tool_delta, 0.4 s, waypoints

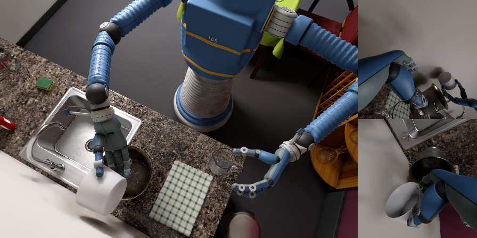R -268 912 127, 16 -6 -99, 14 99 -4, 121, tips 26 1 198, 36 152 199, 8 144 200, -22 142 193. L 252 973 159, -98 16 10, 10 1 99, 120, tips 27 -2 199, 37 -148 200, 7 -148 200, -22 -148 194. Camera 2220, 0 93 37, 100 -1 0

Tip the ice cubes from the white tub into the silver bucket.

R507476516510507484485t501509501i500488502m500500500r500500500 L500500500501501500500t500500500i500500500m500500500r500500500
